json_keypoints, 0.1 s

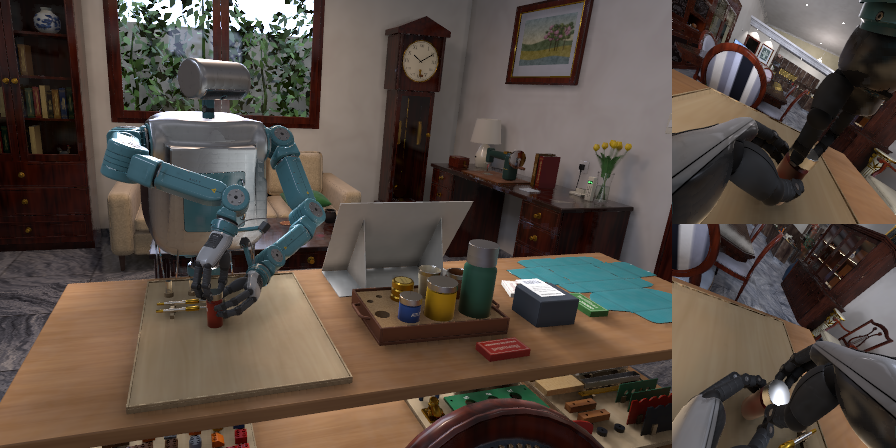R 586 -139 917, 0 1 -100, 56 -83 0, 32, tips 15 23 124, 24 70 125, 7 69 125. L 587 -131 879, 8 -95 -31, -100 -8 0, 31, tips 16 -24 124, 24 -69 126, 7 -69 125. Base. Camera 1592 -426 1391, -82 50 -28, 50 86 6
{"right": {"points": [586.3, -139.7, 1036.8, 572.1, -117.5, 916.9, 600.8, -160.5, 916.7], "thumb": [15.1, 22.7, 123.8], "index": [24.3, 69.7, 124.9], "middle": [6.6, 69.1, 124.7]}, "left": {"points": [577.7, -16.9, 915.9, 561.9, -132.8, 878.8, 612.3, -128.5, 878.7], "thumb": [16.0, -23.8, 124.3], "index": [24.0, -69.2, 125.7], "middle": [6.7, -69.4, 125.1]}, "base": [0.0, 0.0, 0.000]}

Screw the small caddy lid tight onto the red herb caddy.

{"right": {"points": [585.4, -138.0, 1035.8, 582.7, -120.3, 915.7, 587.4, -157.2, 915.9], "thumb": [16.9, 39.3, 120.1], "index": [22.9, 60.9, 122.9], "middle": [6.2, 60.5, 121.9]}, "left": {"points": [577.9, -16.3, 916.0, 569.5, -131.6, 878.9, 605.5, -128.5, 878.8], "thumb": [18.3, -43.7, 119.2], "index": [22.7, -58.8, 123.1], "middle": [6.1, -60.4, 121.9]}, "base": [0.0, 0.3, 0.000]}
